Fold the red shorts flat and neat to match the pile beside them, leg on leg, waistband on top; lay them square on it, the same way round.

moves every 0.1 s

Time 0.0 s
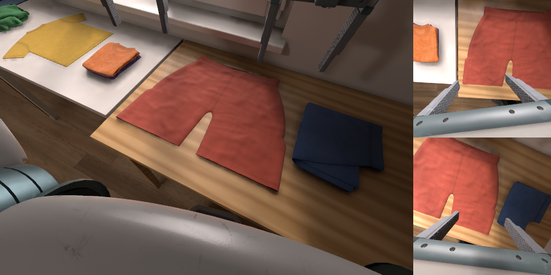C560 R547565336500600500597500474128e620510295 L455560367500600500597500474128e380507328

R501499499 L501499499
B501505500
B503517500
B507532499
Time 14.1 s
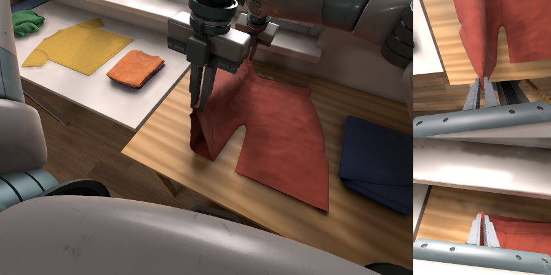C560 R542611410511591540589509456008e590538319 L492579315486599491589509456011e421498342

hold
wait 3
B499496500
B497485500
B494469500
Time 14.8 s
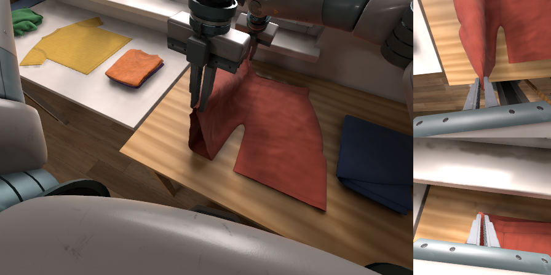C560 R543611409511591539589508456008e591538319 L493579315487599491589508456011e421498342

L505498497 B491455500
B489447500
B488446500
B490452501
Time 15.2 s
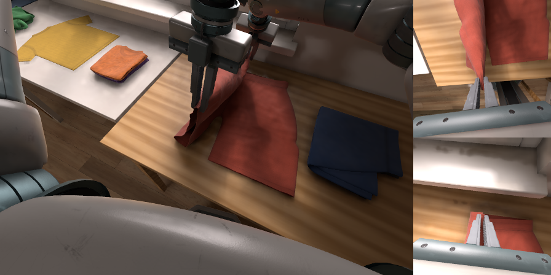C559 R542611410510591540589509456008e588538321 L492579315486599492589509456011e418498344

B492463501
B495478500
R497500500500500499500
R497499500
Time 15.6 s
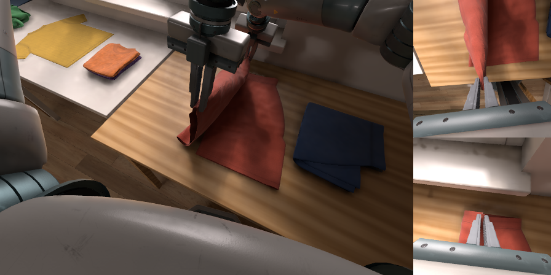C559 R541611410510591540589509456008e589538320 L492579316486599492589509456011e420498343

hold
hold
hold
hold
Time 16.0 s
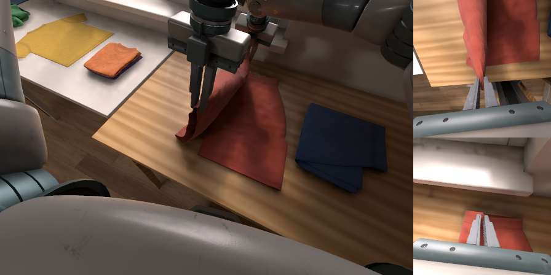C560 R542611410511591540589509456008e591538319 L492579315486599491589509456011e421498342

hold
hold
hold
hold
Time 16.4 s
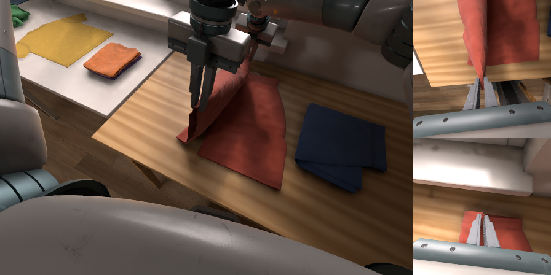C560 R542611410511591540589509456008e591538319 L492579315486599491589509456011e421498342

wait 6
R501498499 L501499498
R501498498501500501500 L502498498500500501500
R502497498 L504498497
R503497497501500502500 L507497496500500502500
